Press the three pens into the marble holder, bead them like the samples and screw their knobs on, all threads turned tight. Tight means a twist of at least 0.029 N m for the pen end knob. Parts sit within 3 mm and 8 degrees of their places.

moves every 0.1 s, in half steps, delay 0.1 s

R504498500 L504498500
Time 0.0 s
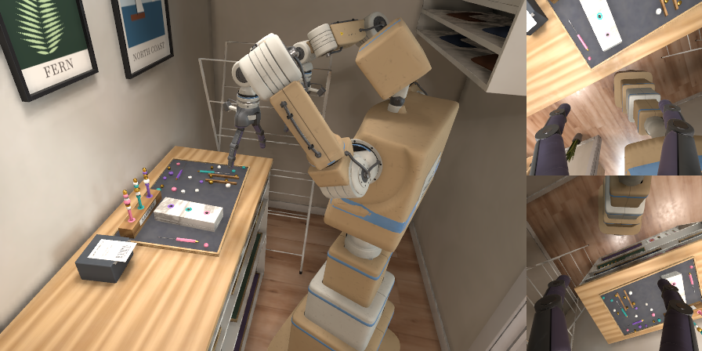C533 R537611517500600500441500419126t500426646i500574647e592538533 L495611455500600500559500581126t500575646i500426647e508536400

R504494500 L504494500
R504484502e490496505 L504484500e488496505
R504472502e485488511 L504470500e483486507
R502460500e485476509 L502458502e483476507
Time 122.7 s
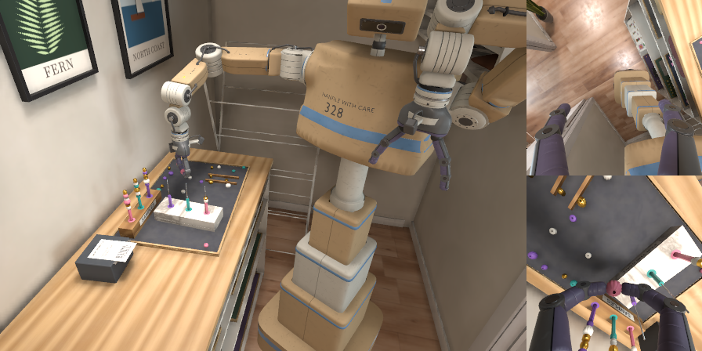C533 R439659498498600499550500414016t500483630i500516630e458565541 L581583393500600500423500564126t500575646i500426647e636513396

R591456403e502470418
R574468422e504468425
R556482443500498498500e507476439
R534498469e505492461
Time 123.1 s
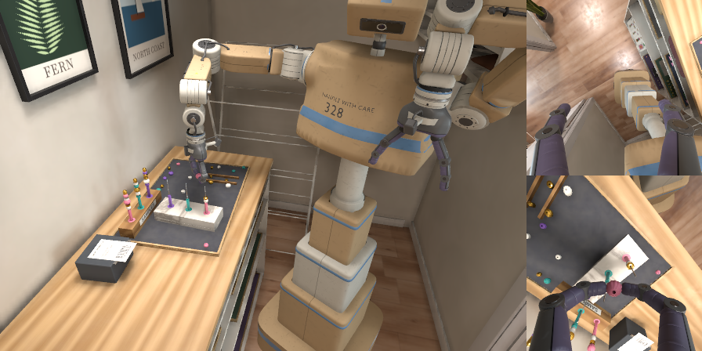C533 R455651479499600500552501415016t500483630i500516630e459560526 L581583393500600500423500564126t500575646i500426647e636513396

R515506487e502502480
Re501502490
hold
hold
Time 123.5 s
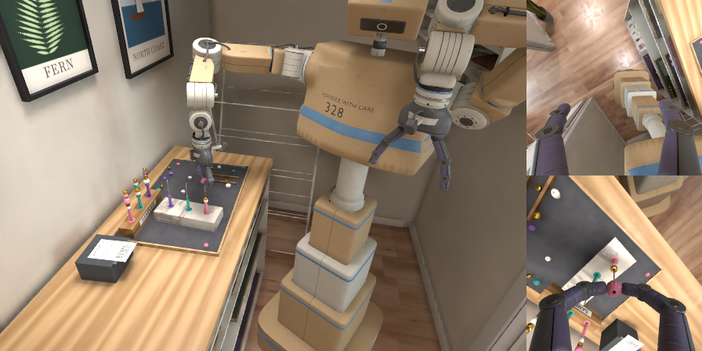C533 R458652476499600500553500415016t500483630i500516630e459560524 L581583393500600500423500564126t500575646i500426647e636513396

hold
hold
hold
R502498502
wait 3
R502502502
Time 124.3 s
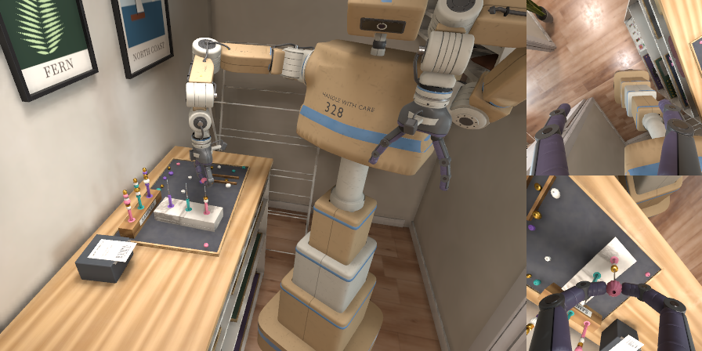C533 R458653476500600500553500415016t500483630i500516630e459560524 L581583393500600500423500564126t500575646i500426647e636513396

R504508500
R504512500
R504512502
R502510502
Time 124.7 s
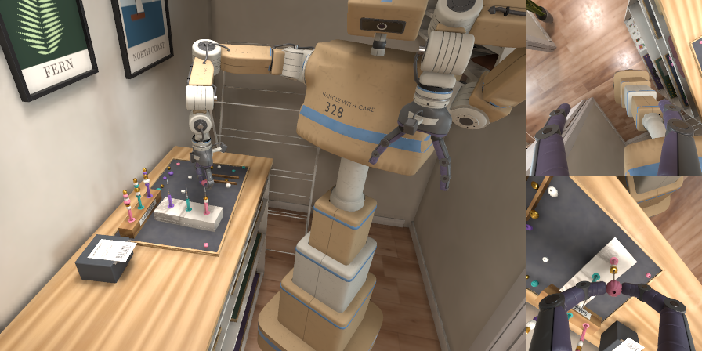C533 R458656476500600500553500415016t500483630i500516630e459561524 L581583393500600500423500564126t500575646i500426647e636513396

R502508502
R502506502
R502504502
R502502500
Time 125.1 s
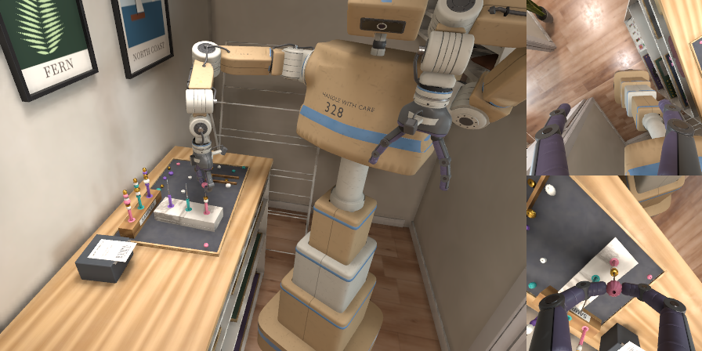C533 R458658476500600500553500415016t500483630i500516630e459562523 L581583393500600500423500564126t500575646i500426647e636513396

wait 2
R504496502
Rt500502499
Rt500501500i500499500
Rt500499500i500501500
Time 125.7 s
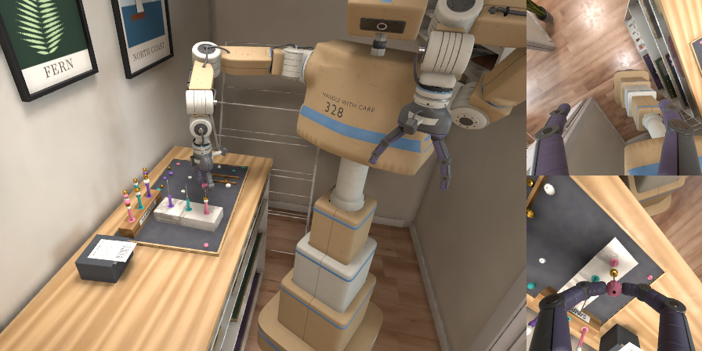C533 R458658476500600500553500415016t500483630i500516630e459563523 L581583393500600500423500564126t500575646i500426647e636513396

Rt500497500i500503500
Rt500494500i500505500
Rt500494500i500506500
Rt500497500
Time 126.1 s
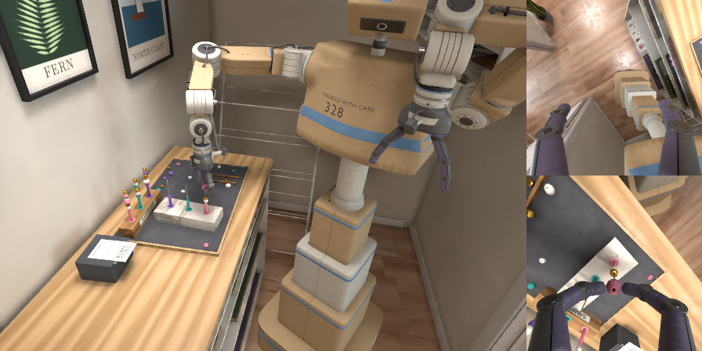C533 R458658476500600500553500415024t500478630i500519631e459563523 L581583393500600500423500564126t500575646i500426647e636513396

hold
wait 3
R502496502
R502494502
R500486506
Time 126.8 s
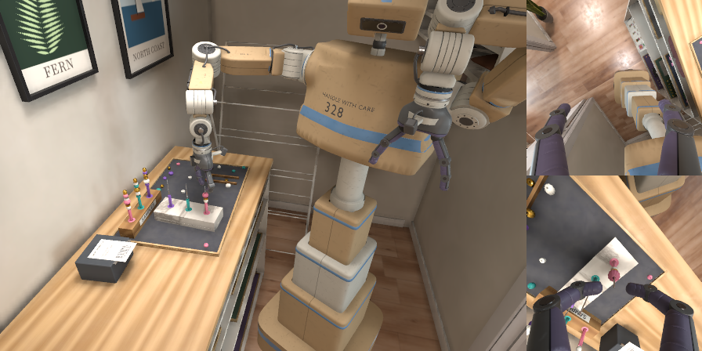C533 R458658476500600500553500415030t500476630i500523631e459563523 L581583393500600500423500564126t500575646i500426647e636513396

R497478516
R485476543500502500500
R474482574
R462502599
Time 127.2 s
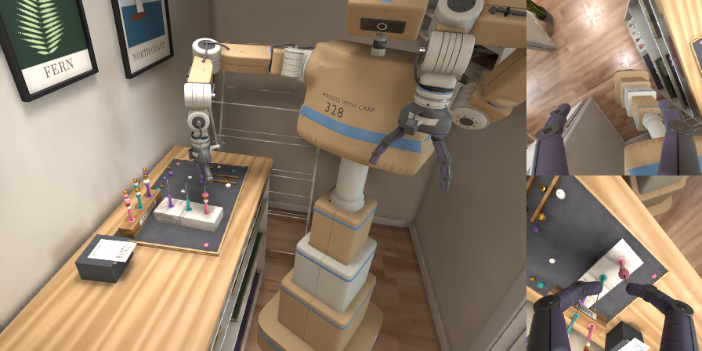C533 R455654485499600500552500414030t500476630i500523631e458561534 L581583393500600500423500564126t500575646i500426647e636513396

R455526612500502500500
R455546614
R457558614500502500500
R458560608
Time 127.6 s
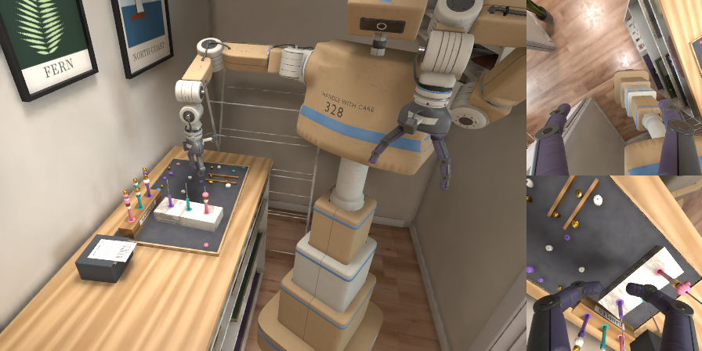C533 R444663510500600499551499414030t500476630i500523631e460566553 L581583393500600500423500564126t500575646i500426647e636513395

R456562610500502502500
R456562608500504502500
R458562610
R463558597500502502500
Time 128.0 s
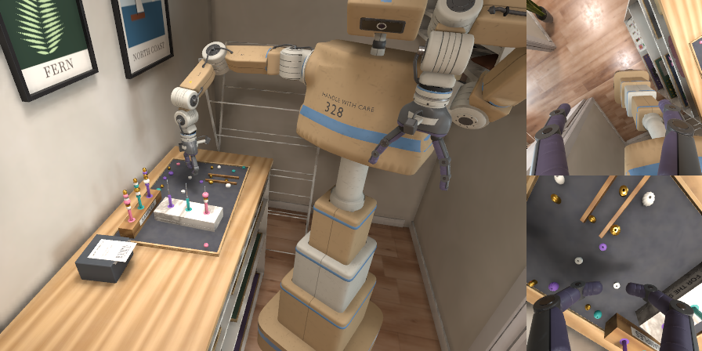C533 R434678534501600499549499413030t500476630i500523631e464571563 L581583393500600500423500564126t500575646i500426647e636513395

R470554581
R482540550
R494522523
R501508508
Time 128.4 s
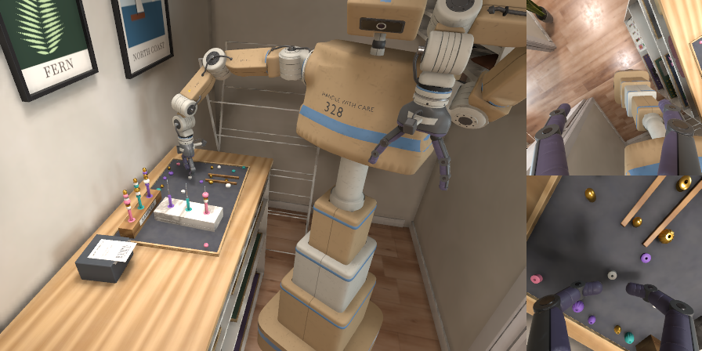C533 R429688546500600499549499413030t500476630i500523631e464576562 L581583393500600500423500564126t500575646i500426647e636513395

hold
R502496500
hold
R502498500t500501500i500499500
R504506500
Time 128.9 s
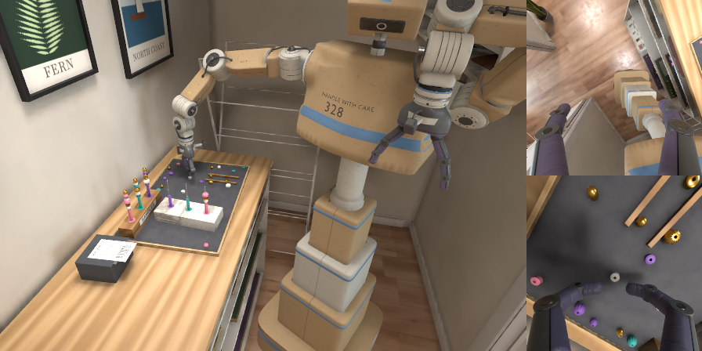C533 R429688546500600499549500413030t500477630i500523631e464576562 L581583393500600500423500564126t500575646i500426647e636513395

R504516498
R504524498
R504526498
R502522500
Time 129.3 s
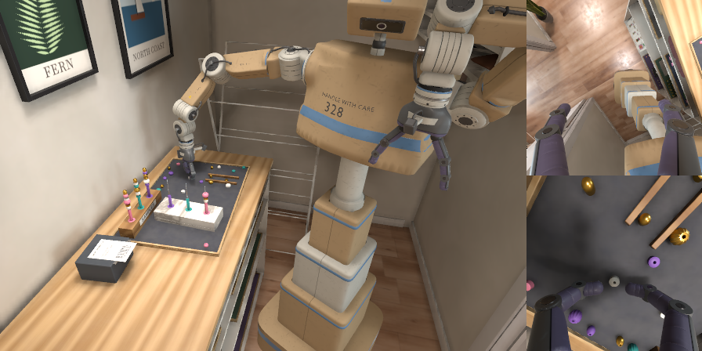C533 R429693546500600500549500413028t500477630i500522631e463579559 L581583393500600500423500564126t500575646i500426647e636513395

R502512502
R504504500
R504500500
hold
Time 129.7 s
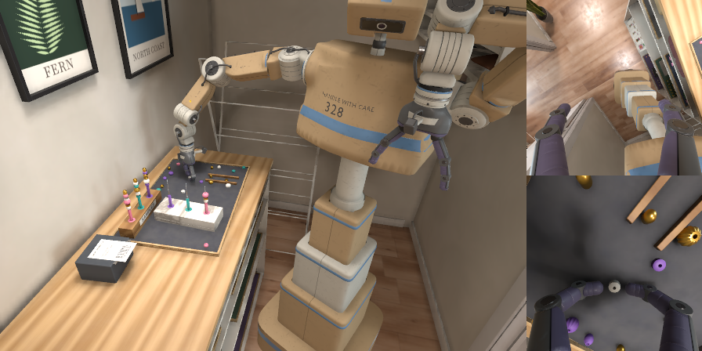C533 R429696546500600500548500413028t500477630i500522630e463582557 L581583393500600500423500564126t500575646i500426647e636513395

hold
Rt500504500i500495500
hold
hold
Rt500503500i500496500
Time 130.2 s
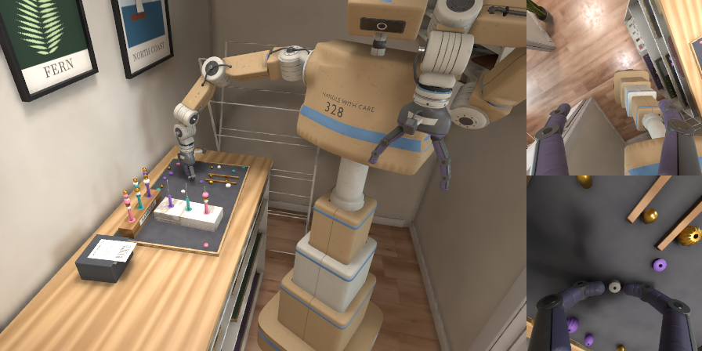C533 R429696546500600500548500413021t500480630i500518630e463582557 L581583393500600500423500564126t500575646i500426647e635513395

Ri500496500
Rt500498501i500496501
Ri500496501
Ri500496501
Ri500495500
Rt500499500i500495500
